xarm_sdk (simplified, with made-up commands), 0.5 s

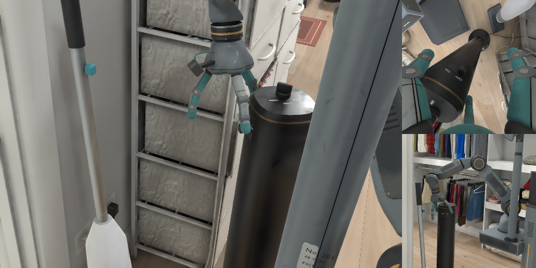R 392 364 858, -11 -21 -97, 79 58 -22, 142, tips 0 -77 147, 71 41 146, -70 40 147. Camera -380 174 1313, 80 26 -54, 36 -93 8
arm.set_servo_cartesian([391.8, 363.9, 858.4, -167.5, 6.1, 127.5])
arm.set_gripper_position(850)
arm.move_thumb(0.0, -77.5, 146.5)
arm.move_index(70.7, 41.2, 146.5)
arm.move_middle(-70.1, 40.5, 147.1)

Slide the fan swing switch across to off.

arm.set_servo_cartesian([385.8, 370.7, 978.6, -174.0, 3.1, 126.7])
arm.move_thumb(0.0, -82.5, 146.5)
arm.move_index(70.5, 41.0, 146.6)
arm.move_middle(-71.4, 40.8, 146.3)
